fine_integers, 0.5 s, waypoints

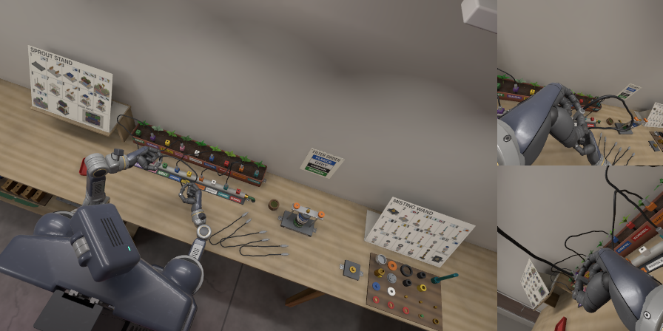R 483 -14 209, 23 97 8, 97 -23 2, 2, tips 18 35 106, 19 57 108, 7 46 61, -10 44 54, -22 43 49. L 462 53 411, 12 -88 -47, -99 -16 6, 1, tips 18 -34 106, 19 -56 108, 6 -45 63, -10 -42 56, -22 -42 51. Base. Camera -70 -319 1471, 53 3 -85, 30 -94 15
48297,-1365,20929,-13018,-10515,-14310,170,1767,3476,10634,1875,5685,10829,665,4607,6092,-987,4369,5449,-2247,4287,4934,46188,5256,41051,17130,-14048,9759,146,1782,-3416,10576,1860,-5647,10835,626,-4477,6314,-974,-4224,5620,-2192,-4174,5084,0,0,0

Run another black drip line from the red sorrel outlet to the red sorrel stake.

47628,-1158,17827,-14412,-9225,-15687,0,1892,4589,10128,2161,4381,9925,665,4507,6192,-987,4370,5549,-2147,4187,5034,45631,5202,43704,18538,-14132,10129,0,1990,-5046,9677,2243,-3850,9614,628,-4482,6309,-983,-4240,5608,-2124,-4081,5142,-1,-77,-2
